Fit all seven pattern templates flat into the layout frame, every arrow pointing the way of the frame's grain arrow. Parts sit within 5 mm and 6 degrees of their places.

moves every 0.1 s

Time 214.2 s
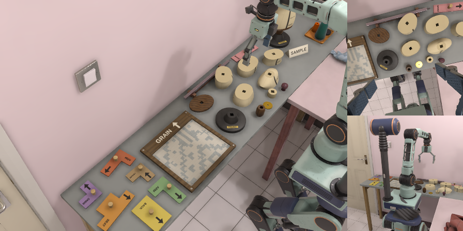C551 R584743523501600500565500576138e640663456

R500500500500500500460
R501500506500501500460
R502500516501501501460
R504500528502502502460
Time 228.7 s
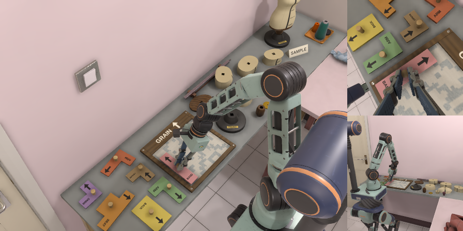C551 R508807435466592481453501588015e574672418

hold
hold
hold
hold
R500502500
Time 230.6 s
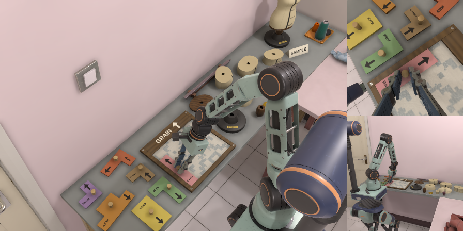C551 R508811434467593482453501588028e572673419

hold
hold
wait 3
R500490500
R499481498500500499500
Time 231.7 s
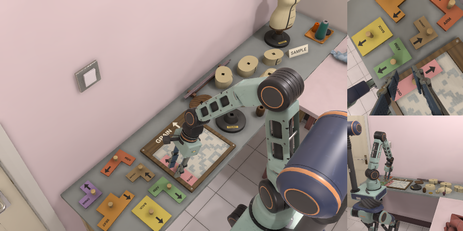C551 R503802427474595484451501587036e568667405

R473499454507495488500
R472500453507495489500
R474501453507496489500
R474502454507496490500
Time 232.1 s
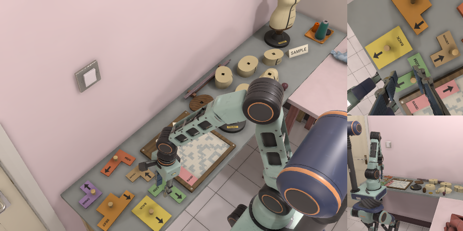C551 R490801404495600495444501583043e555668396

R477504459505497494500
R481505466
R487507477
R492508487
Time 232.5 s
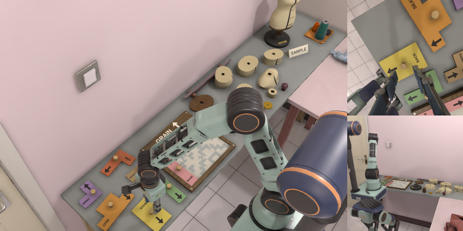C551 R482803391501600501441500581043e545672392

R497505494
R499501498
hold
hold
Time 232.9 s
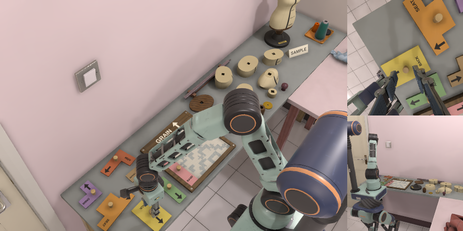C551 R481805388500600500442500581043e543672392

R500511501
R500521501499501500491
R499520501
R500513501500500500485
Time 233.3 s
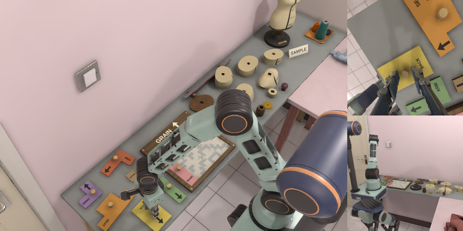C551 R481812389500600499442501582029e539675393

R500506500
R500503500500500500473
hold
R500501500
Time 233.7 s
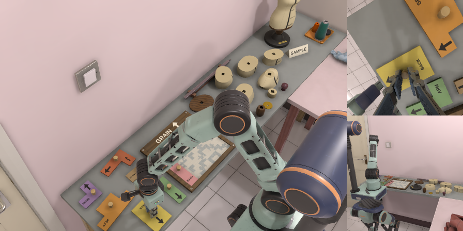C551 R481813389500600499442501581017e538676394

hold
hold
R501491501500501500500
R502480502500504500500
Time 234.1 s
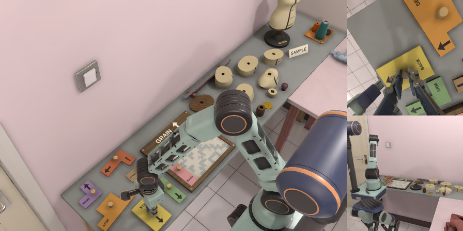C551 R481812389500600499443501582016e539675393

R506469507500512500500
R509464512500520500500
R513467518500529499500
R515475521500534499500
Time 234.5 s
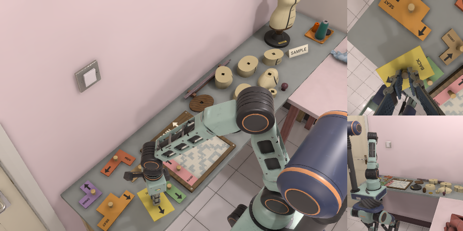C551 R486797395500600499475501597015e551669390

R516483522500536499500
R517487522500537499500
R516491522500537500500
R516493522500537500500
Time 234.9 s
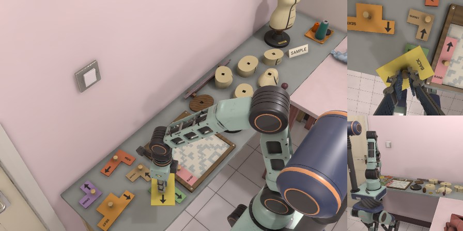C551 R493791405499600499530501595015e559666388

R516496522500537499500
R516497522500536499500
R516498522500536500500
R516499522500537500500
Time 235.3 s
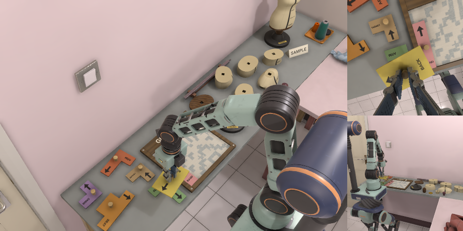C551 R500790414499600499576501565015e563664387

R516500522500536499500
R516501522501537499500
R516501522501536500500
R516502522500536500500
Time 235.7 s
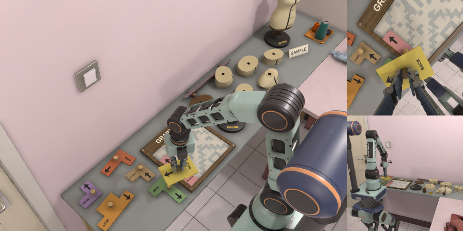C551 R507790424499600500599501516015e565664388

R516504522500536499500
R516505522500537499500
R516507522501537500500
R517509522501537500500
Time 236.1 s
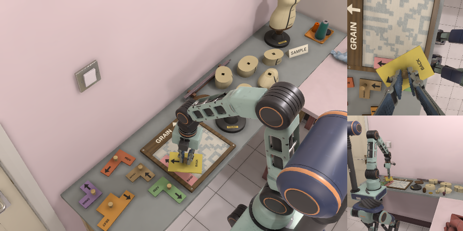C551 R513793432500600500595500467015e565664390

R516513522500537500500
R515517521500535500500
R513522518501530500500
R511526514501523500500
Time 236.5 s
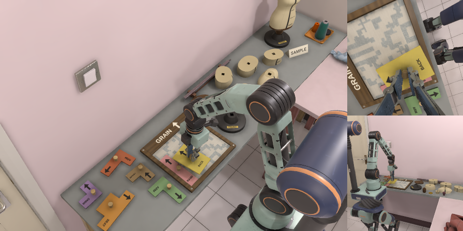C551 R521802442500600500563500422015e560666395

R506523508500513500500
R502517504500506500500
R500508501
R500503499
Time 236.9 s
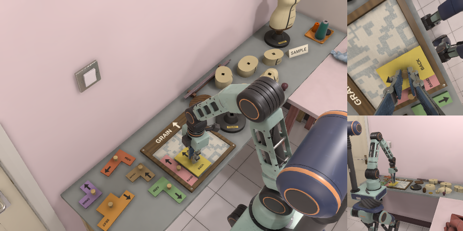C551 R522808443500600500555500417015e555669399

hold
hold
hold
R501502501
R501504502501500499500
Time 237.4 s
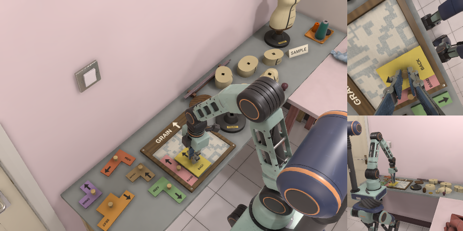C551 R522808443500600500556500417015e555669399

R500505501
R500505500
R500505499
R500504496
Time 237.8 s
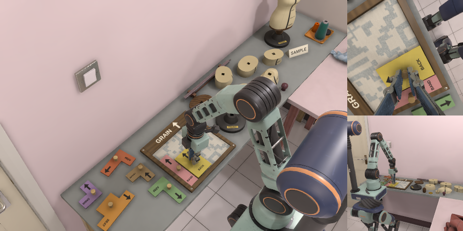C551 R522810443501600501556500417015e553670400

R500502496
R500501498
hold
hold
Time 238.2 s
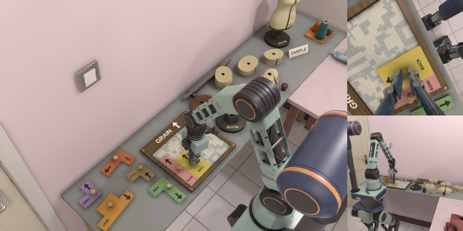C551 R522811442501600501556500417015e553670400

R501501499500500500516
hold
hold
hold
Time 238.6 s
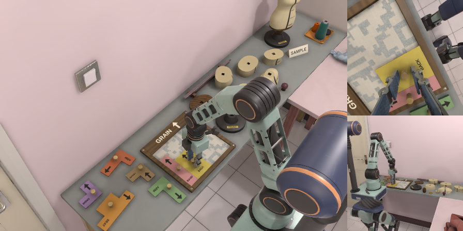C551 R522811442501600501556500417031e553670400

hold
hold
R497491499
R492481496
R481476489
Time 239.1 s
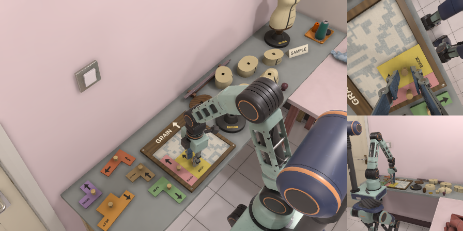C551 R521807441501600501556500417031e555669397

R470477482499500500511
R461482477499499500500
R456487474500497500500
R454492473500494500500
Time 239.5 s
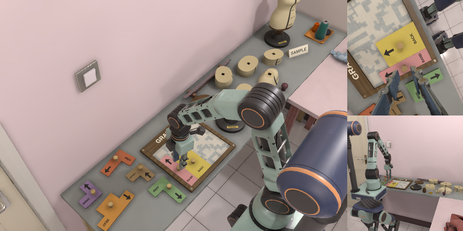C551 R505799432501600501557500418031e554668392

R453494473500492500500
R453497472499490500500
R453498471499490501500
R453500472499490501500
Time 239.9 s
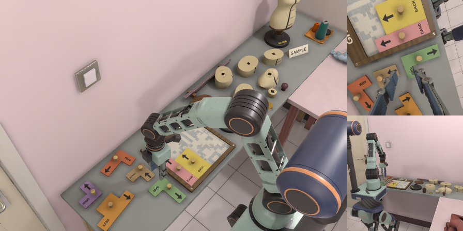C551 R484797420501600501568499427042e545671389

R453501473500490501500
R453502472500490501500
R452502471499490501500
R453504473499490501500
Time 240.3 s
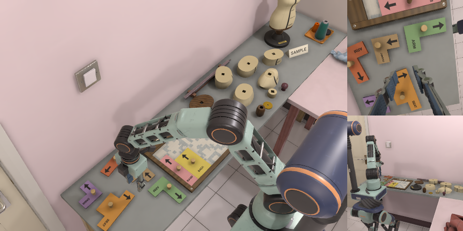C551 R466798410501600501577499436042e533678387

R454506473500490501500
R460509476500492500500
R468510481500494501500
R479512489500496501500
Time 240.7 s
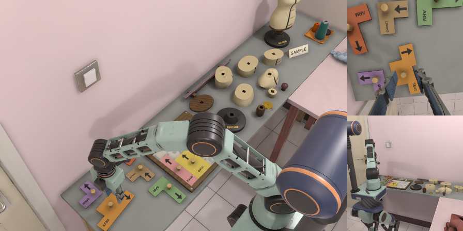C551 R447801399502600500585499447042e521688384

R489511493499497501500
R495507497
R499502500500500501500
hold
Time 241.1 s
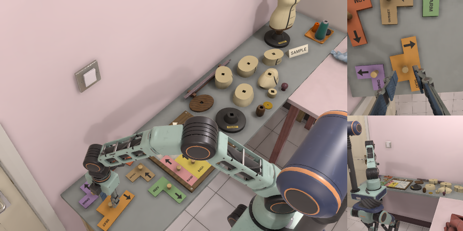C551 R443805396501600500587499450042e518691384

hold
R499512500
R499522500500500500492
R499521500
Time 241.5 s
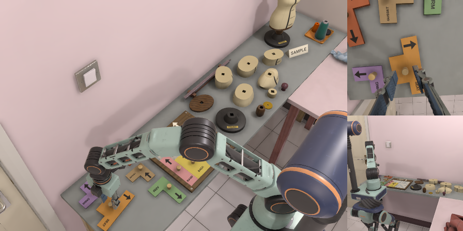C551 R443810396501600500587499450042e516693384

R500513500500500501485
R500506500
R500503500500500500473
hold
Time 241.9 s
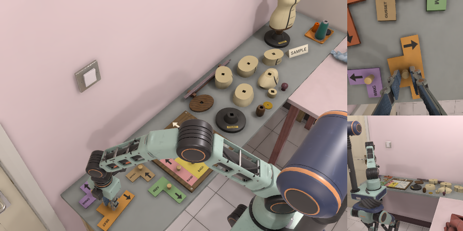C551 R443813396500600500587500450022e515694384

R500501500
hold
hold
R501491502500498500500
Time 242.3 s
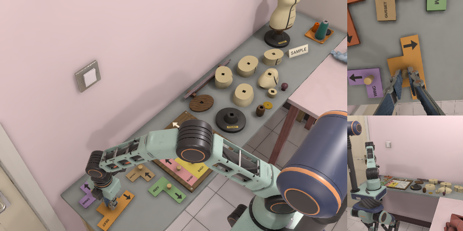C551 R443814396501600500587499450016e515694384

R504480504500495500500
R510472511500486500500
R517471518500476500500
R522475524500469500500
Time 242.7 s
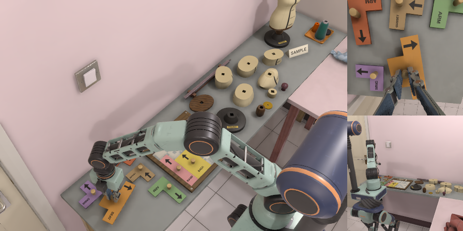C551 R447803401500600500595500469016e521687387

R525481527500465499500
R526488528500463499500
R526491528500462499500
R526494528500463500500
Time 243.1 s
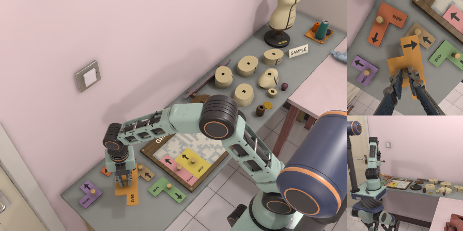C551 R458797413500600500597500523016e531681395

R525495528500463500500
R525497528500462499500
R526498528501462499500
R526499528501463499500
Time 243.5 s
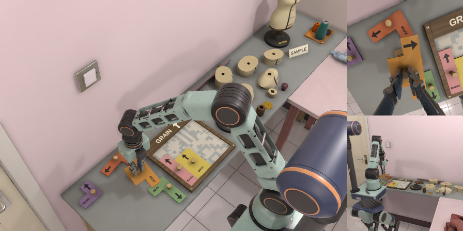C551 R469795425500600500570500571016e540677402

R526500528500462499500
R525501528500462499500
R525501528500463500500e519498518
R525502527500464500500
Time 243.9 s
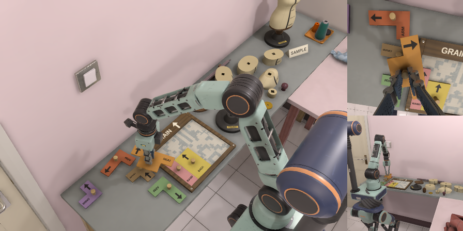C551 R480796437501600500521500598016e548676409

R526503528500463499500
R526504528500462499500
R525506528500463499500
R526508528501463500500
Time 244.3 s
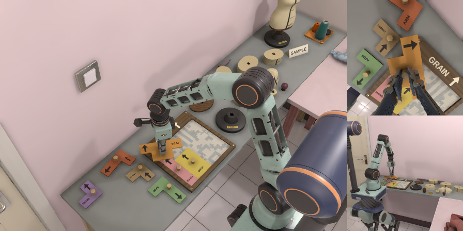C551 R492797449501600500466500594016e555676416

R525511527501463500500
R522515524500467500500
R518519520500473499500
R511518512500484500500
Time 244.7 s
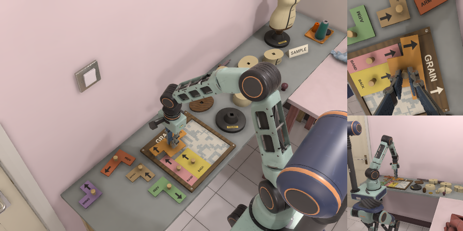C551 R501804459501600500426500567016e561679424

R505514505501493500500
R502509502501497500500
hold
hold
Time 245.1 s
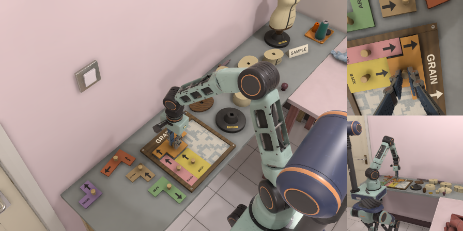C551 R503808461501600501421500562016e560680427

hold
R500501500
R500503500499500500500
R500505499
R500505500
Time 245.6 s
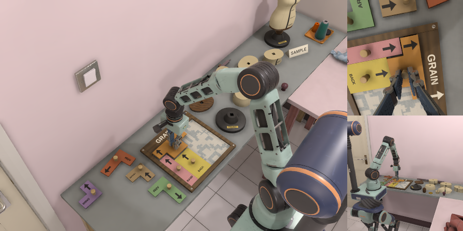C551 R503809461501600500421500562016e560681427

R500505499
R499504499
R497503499
hold
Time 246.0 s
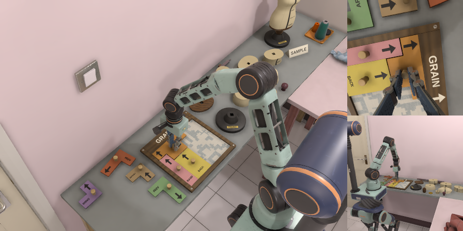C551 R502811460501600500421500562016e559682428

R499501500
hold
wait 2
R499501500500500500515
hold
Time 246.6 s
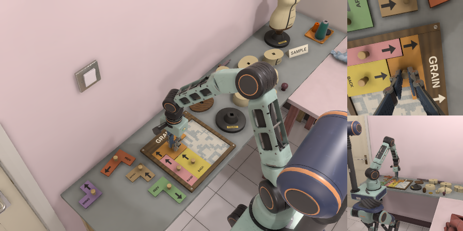C551 R502811460501600500421500562016e559682428

hold
hold
hold
hold
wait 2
